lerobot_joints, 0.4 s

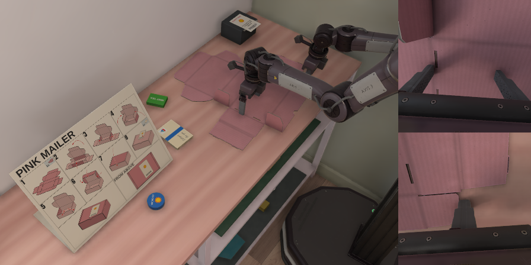R joints -11 3 -7 94 -5 -78 12, 402 -191 13, 9 -1 -100, 0 -100 1, 0. L joints 22 -6 -20 56 -9 -78 29, 523 59 15, 0 0 -100, -1 -100 0, 109. Torso joints 931. Base. Camera 108 1020 1076, 36 -53 -77, -83 -56 0
{"right_j1.pos": -10.8, "right_j2.pos": 3.4, "right_j3.pos": -7.0, "right_j4.pos": 94.3, "right_j5.pos": -4.5, "right_j6.pos": -78.1, "right_j7.pos": 12.3, "right_grip.pos": 0, "left_j1.pos": 22.2, "left_j2.pos": -5.9, "left_j3.pos": -19.6, "left_j4.pos": 55.9, "left_j5.pos": -9.4, "left_j6.pos": -78.5, "left_j7.pos": 29.1, "left_grip.pos": 99, "t1.pos": 931.1, "forward.pos": 0.0, "left.pos": 0.0, "turn_left.pos": 0.0}

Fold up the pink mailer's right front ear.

{"right_j1.pos": -10.9, "right_j2.pos": 3.2, "right_j3.pos": -7.7, "right_j4.pos": 97.4, "right_j5.pos": -4.3, "right_j6.pos": -81.2, "right_j7.pos": 12.7, "right_grip.pos": 1, "left_j1.pos": 23.5, "left_j2.pos": -5.8, "left_j3.pos": -22.6, "left_j4.pos": 52.5, "left_j5.pos": -7.6, "left_j6.pos": -77.1, "left_j7.pos": 30.2, "left_grip.pos": 100, "t1.pos": 930.1, "forward.pos": 0.0, "left.pos": 0.0, "turn_left.pos": 0.0}
